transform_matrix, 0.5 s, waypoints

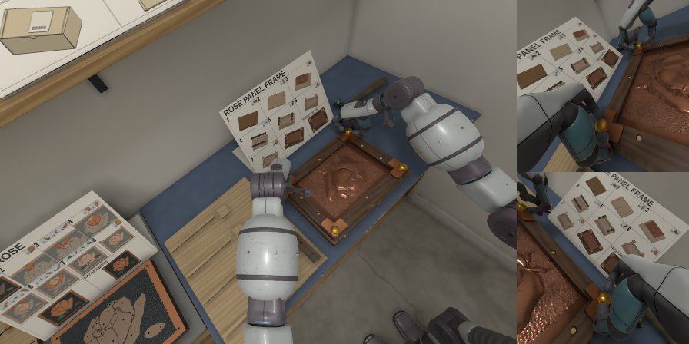R 754 -191 846, 5 1 -100, 89 44 5, 14, tips 24 34 133, 26 82 135, 9 55 93. L 712 139 846, 3 -3 -100, -81 58 -5, 14, tips 24 -34 133, 26 -82 135, 9 -54 93. Base. Camera 341 328 1607, 52 -16 -84, -52 -84 -16
right matrix: -0.445 0.894 0.049 0.754 0.895 0.445 0.012 -0.191 -0.011 0.050 -0.999 0.846; gripper: 0.014; thumb: 0.024 0.034 0.133; index: 0.026 0.082 0.135; middle: 0.009 0.055 0.093
left matrix: -0.585 -0.811 0.034 0.712 -0.811 0.584 -0.032 0.139 0.006 -0.046 -0.999 0.846; gripper: 0.014; thumb: 0.024 -0.034 0.133; index: 0.026 -0.082 0.135; middle: 0.009 -0.054 0.093
base: 0.000 0.000 0.000

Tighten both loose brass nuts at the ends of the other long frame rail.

right matrix: -0.993 0.120 0.004 0.754 0.121 0.992 0.048 -0.187 0.001 0.048 -0.999 0.846; thumb: 0.024 0.033 0.133; index: 0.025 0.082 0.135; middle: 0.009 0.054 0.092
left matrix: 0.350 -0.935 0.045 0.711 -0.937 -0.350 0.016 0.140 0.001 -0.048 -0.999 0.846; gripper: 0.015
